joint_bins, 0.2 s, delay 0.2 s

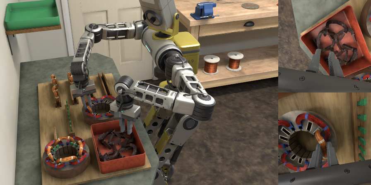R joints 95 0 -103 73 -75 82 -21, 433 57 97, -11 0 -99, 99 2 -11, 12. L joints 91 91 -81 124 96 -99 -100, 310 380 172, 0 0 -100, 72 -69 0, 21. Torso joints 399. Base. Camera 509 1409 1028, -20 -81 -54, -97 25 -1

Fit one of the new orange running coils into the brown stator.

128 128 128 128 128 128 128 60 128 128 128 128 128 128 128 48 128 128 128 128
